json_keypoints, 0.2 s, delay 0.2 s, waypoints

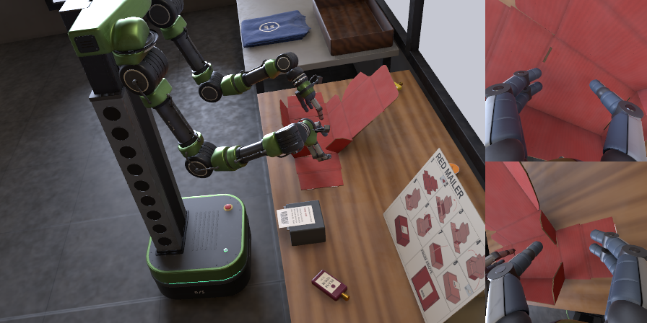R 621 -206 132, 50 30 -81, -8 -92 -39, 72, tips 0 -45 145, 12 44 146, -12 44 146. L 608 77 67, 26 2 -97, 46 -88 10, 73, tips 0 46 146, 12 -45 147, -12 -44 146. Base. Camera 518 -1466 1235, -11 74 -67, 99 2 -15
{"right": {"points": [560.3, -242.3, 229.2, 624.6, -164.0, 149.9, 617.1, -248.9, 114.0], "thumb": [0.0, -45.4, 145.0], "index": [11.5, 44.4, 146.3], "middle": [-11.5, 44.1, 146.4]}, "left": {"points": [577.2, 74.3, 183.3, 630.0, 36.0, 72.2, 586.6, 118.1, 62.5], "thumb": [0.0, 45.8, 145.7], "index": [11.5, -44.8, 146.8], "middle": [-11.5, -44.5, 146.5]}, "base": [0.0, 0.0, 0.000]}

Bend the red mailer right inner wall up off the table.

{"right": {"points": [577.3, -286.5, 224.7, 640.5, -198.4, 155.1, 612.9, -270.3, 102.0], "thumb": [0.0, -45.8, 145.2], "index": [11.5, 44.1, 146.4], "middle": [-11.5, 44.4, 146.4]}, "left": {"points": [557.3, 112.5, 177.6, 617.8, 62.6, 75.4, 600.6, 154.0, 63.6], "thumb": [0.0, 45.4, 145.7], "index": [11.5, -44.4, 146.8], "middle": [-11.5, -45.1, 146.6]}, "base": [-0.2, 0.2, 0.000]}
